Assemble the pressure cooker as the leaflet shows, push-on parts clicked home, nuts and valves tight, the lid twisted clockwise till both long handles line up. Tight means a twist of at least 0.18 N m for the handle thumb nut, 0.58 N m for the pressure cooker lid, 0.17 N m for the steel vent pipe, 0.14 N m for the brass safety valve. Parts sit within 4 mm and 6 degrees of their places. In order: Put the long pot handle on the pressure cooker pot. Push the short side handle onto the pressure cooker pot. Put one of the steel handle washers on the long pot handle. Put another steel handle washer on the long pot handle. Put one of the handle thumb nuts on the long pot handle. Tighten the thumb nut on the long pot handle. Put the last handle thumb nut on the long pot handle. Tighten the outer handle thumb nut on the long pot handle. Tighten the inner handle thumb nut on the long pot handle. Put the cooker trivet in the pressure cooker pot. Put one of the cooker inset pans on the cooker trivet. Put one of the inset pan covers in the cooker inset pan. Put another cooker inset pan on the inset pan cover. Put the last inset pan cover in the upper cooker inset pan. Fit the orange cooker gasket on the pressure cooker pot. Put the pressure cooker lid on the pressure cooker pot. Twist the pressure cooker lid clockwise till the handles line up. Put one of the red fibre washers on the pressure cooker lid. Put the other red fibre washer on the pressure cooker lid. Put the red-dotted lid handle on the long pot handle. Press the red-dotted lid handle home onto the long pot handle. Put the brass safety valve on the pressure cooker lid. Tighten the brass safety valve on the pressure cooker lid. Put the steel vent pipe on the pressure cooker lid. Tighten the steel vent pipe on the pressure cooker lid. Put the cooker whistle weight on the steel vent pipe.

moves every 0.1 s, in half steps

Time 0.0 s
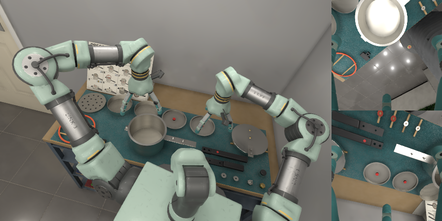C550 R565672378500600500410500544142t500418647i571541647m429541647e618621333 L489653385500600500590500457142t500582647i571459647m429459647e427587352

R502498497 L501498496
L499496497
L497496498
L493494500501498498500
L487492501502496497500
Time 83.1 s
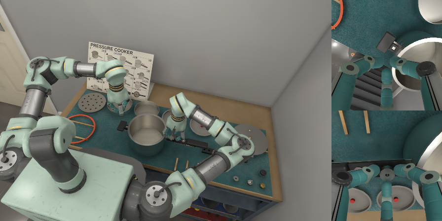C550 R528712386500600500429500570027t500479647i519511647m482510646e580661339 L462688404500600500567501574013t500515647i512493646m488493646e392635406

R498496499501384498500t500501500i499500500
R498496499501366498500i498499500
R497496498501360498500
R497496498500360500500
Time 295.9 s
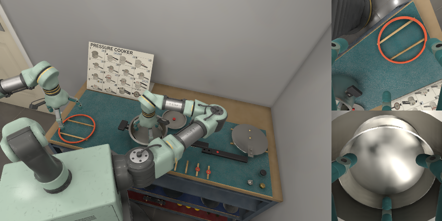C550 R496718396499600500427499431101t500441647i550529647m449530647e563660374 L401688396500600500406500534130t500573647i563464647m437463647e339643366

Rt500501500i501500500m499500500
Rt500513499i481489498m519489498
Rt500530496i461478490m539478491
Rt500537491i455474483m546474483
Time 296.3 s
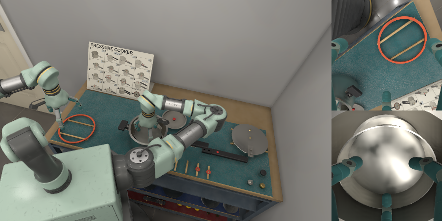C550 R496718396499600500427500431066t500456646i533519645m466520645e563660375 L401688396500600500406500534130t500573647i563464647m437463647e339643366

Rt500488500i516509501m486508501
Rt500474503
Rt500473504
hold
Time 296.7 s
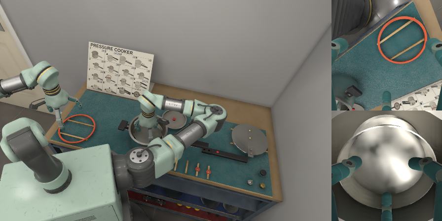C550 R496718396499600500427500431087t500446646i544525647m456525647e563660375 L401688396500600500406500534130t500573647i563464647m437463647e339643366

hold
hold
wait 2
R499496497
R499488497
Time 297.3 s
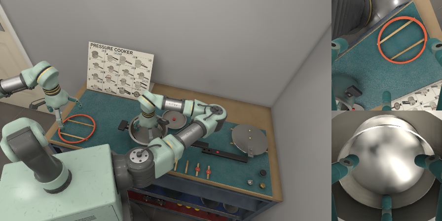C550 R496718396499600500427500431096t500444646i549528646m452528646e563660375 L401688396500600500406500534130t500573647i563464647m437463647e339643366

R499474497
R499454497
R499436497
R499426497
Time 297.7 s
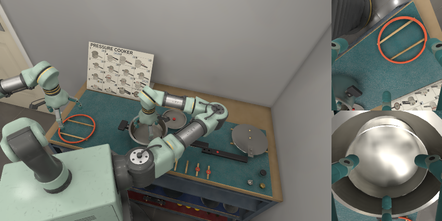C550 R496710395499600500427500431096t500444646i549528646m452528646e563658375 L401688396500600500406500534130t500573647i563464647m437463647e339643366

R499426497
R499440497
R499458497
R499476497
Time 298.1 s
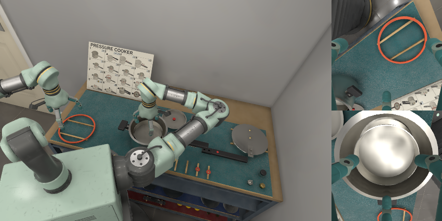C550 R496701395499600500427499431096t500444646i549528646m452528646e563653375 L401688396500600500406500534130t500573647i563464647m437463647e339643366

hold
hold
hold
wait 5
R500486500t500509500i493496500m507496500e498488503 Le502502501
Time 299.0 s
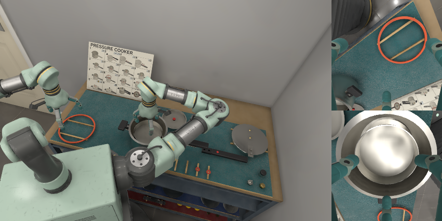C550 R496700395499600500427499431096t500444646i549528646m452528646e563653376 L401688396500600500406500534130t500573647i563464647m437463647e339643366

R507474507t500513499i489494500m511494499
R525468527501500498500t500512498i489494498m511494498
R548478547t500511493i489494493m510494492
R568492571t500511490i489494488m512493487
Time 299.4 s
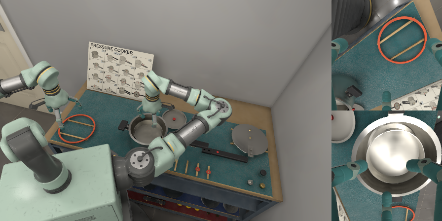C550 R502696401500600500428500431063t500461642i534520642m466520642e564650374 L401688396500600500406500534130t500573647i563464647m437463647e339643366

R582502585500498500500t500512489i489494489m510494489
R588508594t500510493i490494493m509495494
R589514593501498498500i497498497m503498498
R586526590i497498499m504498499
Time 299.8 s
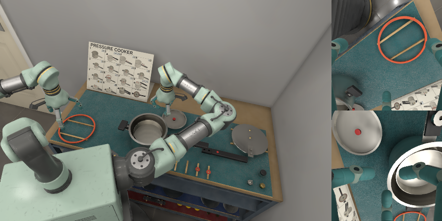C550 R517698418499600499428499430041t500472633i525514633m475514633e567650369 L401688396500600500406500534130t500573647i563464647m437463647e339643366

R582542585t500502500m501499500
R570568575t500499502i490494495m510494495
R556588560501498498500t500494502i499499500m501499500
R538598540t500501499
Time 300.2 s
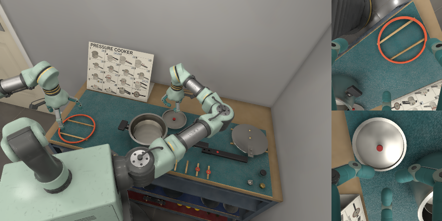C550 R530711431500600499429499430035t500470635i520511631m480511631e567653370 L401688396500600500406500534130t500573647i563464647m437463647e339643366

R525590527
R513568516
R509544508
R505520503
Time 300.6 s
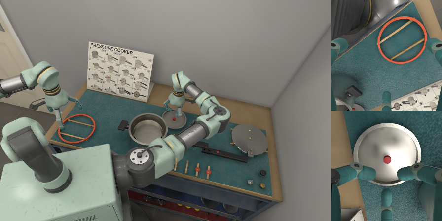C550 R533723434500600499429500430036t500474633i523513632m478513633e565658372 L401688396500600500406500534130t500573647i563464647m437463647e339643366

R500506500
hold
hold
hold
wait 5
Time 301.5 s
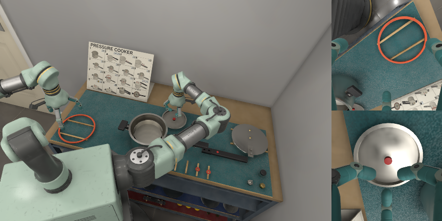C550 R533724434500600500429500430036t500474633i523513632m478513633e565659372 L401688396500600500406500534130t500573647i563464647m437463647e339643366

R499508497t500502499i498499499m502499499
R499522494t500506497i493496496m507496496
R500546493t500502499i497499499m503499499
R498560492502500501500t500505498i493496497m507496497
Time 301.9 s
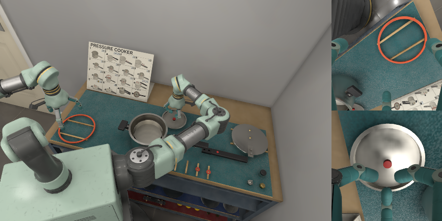C550 R533729434500600500429500430027t500477631i518511630m482510630e565660372 L401688396500600500406500534130t500573647i563464647m437463647e339643366

R499566494t500498501i502501502m497502502
R498560496
R499546497t500497502
R498530496
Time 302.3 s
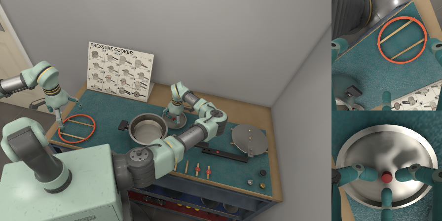C550 R533740434500600500429500430031t500476632i520511632m480512632e565664372 L401688396500600500406500534130t500573647i563464647m437463647e339643366

R499514497i501501501
hold
R499498497
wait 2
Rt500506500i496497500m504498500
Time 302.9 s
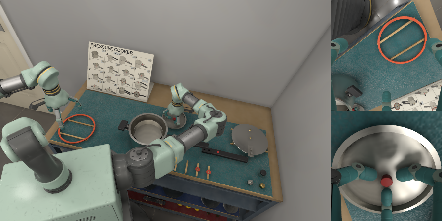C550 R533741434500600500429500430032t500476633i520512632m479512632e564665372 L401688396500600500406500534130t500573647i563464647m437463647e339643366

hold
Ri496497500
Rt500504500i496498500m504498500
Ri496498500m504498500
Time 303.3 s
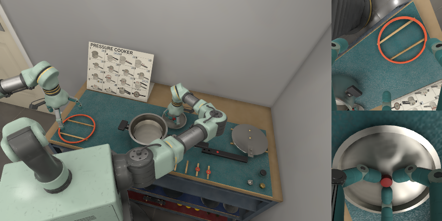C550 R533741433500600500429500430020t500483633i515509632m484510632e564665372 L401688396500600500406500534130t500573647i563464647m437463647e339643366

Rt500503500i496498500m504498500
Rt500504500i496498500m504497500
Rt500499500i499500500m504497500
Rt500500499m500499500
Rt500509494i487493491m511493491
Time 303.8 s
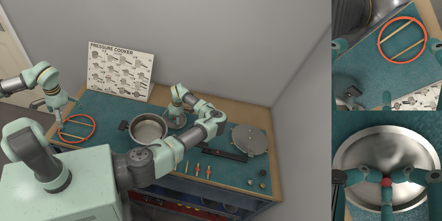C550 R533741433500600500429500430015t500483633i513508633m487507633e564665372 L401688396500600500406500534130t500573647i563464647m437463647e339643366

Rt500518487i478487479m521488480
Ri478487480
R498490499i479487480m521488481
R498480499t500516488m522488480
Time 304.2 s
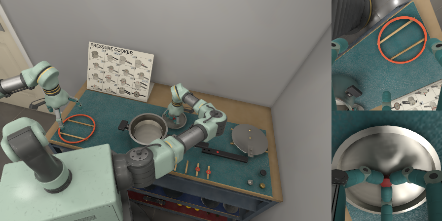C550 R533741433500600500429500430012t500486632i511507632m488507632e564665372 L401688396500600500406500534130t500573647i563464647m437463647e339643366

R499462497t500517488i478486479
R499442497t500517487i478486478m523488479
R498416496t500518487i477486477m523487478e504466501
R495394494t500518486i477485476m523487477
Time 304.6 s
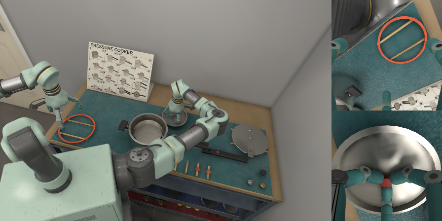C550 R533733433500600500429500430012t500486632i511507632m488507632e566662371 L401688396500600500406500534130t500573647i563464647m437463647e339643366

R491376489t500520484i475484473m526486474
R485366483t500521482i473483469m527485470
R471368468
R453378451i473483470
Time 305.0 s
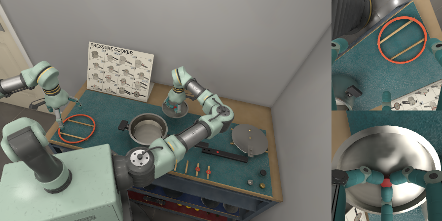C550 R531711431500600501429500430011t500486631i511507632m488507631e567654370 L401688396500600500406500534130t500573647i563464647m437463647e339643366

R433408428498502499500
R416446411
R403480397
R398498394
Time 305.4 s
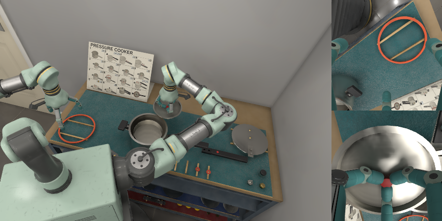C550 R518699417500600501428501430011t500486631i511507632m488507631e568651369 L401688396500600500406500534130t500573647i563464647m437463647e339643366

R396506393
R396510393
R412528409e475512536
R441558438
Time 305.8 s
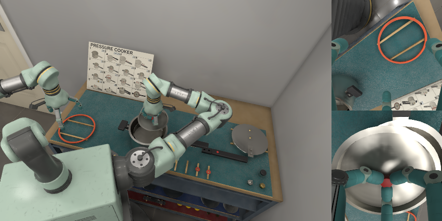C550 R500701399501600501428501430011t500486631i511507632m488507631e564652374 L401688396500600500406500534130t500573647i563464647m437463647e339643366

R469572467
R489566485
R496540495
R497518498
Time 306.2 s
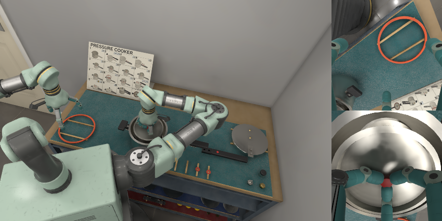C550 R496712395500600500428500430011t500486631i511507632m488507631e563657375 L401688396500600500406500534130t500573647i563464647m437463647e339643366

hold
hold
hold
R499496497
R499504497
